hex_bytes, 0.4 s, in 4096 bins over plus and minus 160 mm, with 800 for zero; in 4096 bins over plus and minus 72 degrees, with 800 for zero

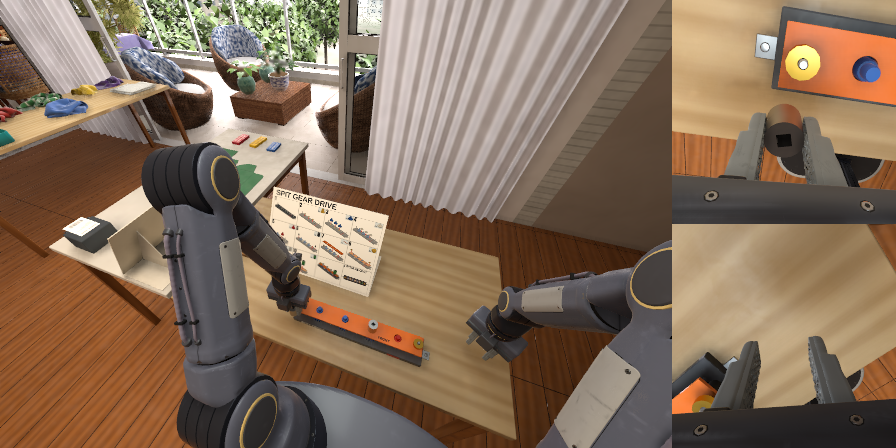R 373 696 239, 0 100 0, 57 0 -82, 37. L -128 719 357, 0 100 0, 96 0 -29, 27. Base. Camera 1595, 0 71 71, 100 0 0

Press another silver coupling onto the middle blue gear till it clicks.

803804801800800800AA7903C6677E800800800FFF800800800
